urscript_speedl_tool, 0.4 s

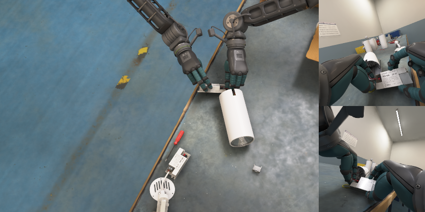R 65 1320 820, 48 63 -61, -1 -70 -72, 34, tips 14 22 124, 24 71 125, 6 71 125, -10 43 56. L 138 1322 805, -21 87 -45, -23 41 89, 3, tips 14 -34 123, 16 -60 125, 7 -44 75, -10 -40 66. Base. Camera 1352, -7 87 49, 100 8 0

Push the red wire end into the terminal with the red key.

speedl(in_tool([0.000, 0.000, 0.000, 0.00, 0.00, 0.00]), a=5) # right
rq_move(204) # right
set_thumb([-0.001, -0.010, 0.003]) # right
set_index([-0.001, 0.004, 0.002]) # right
set_middle([0.001, 0.003, 0.001]) # right
set_ring([0.000, 0.000, 0.000]) # right
speedl(in_tool([-0.001, -0.010, -0.011, 0.02, -0.09, 0.57]), a=5) # left
rq_move(230) # left
set_thumb([0.001, 0.003, 0.001]) # left
set_index([0.000, 0.000, 0.000]) # left
set_middle([0.000, 0.000, 0.000]) # left
set_ring([0.000, 0.000, 0.000]) # left
set_base([0.000, 0.000, 0.000])
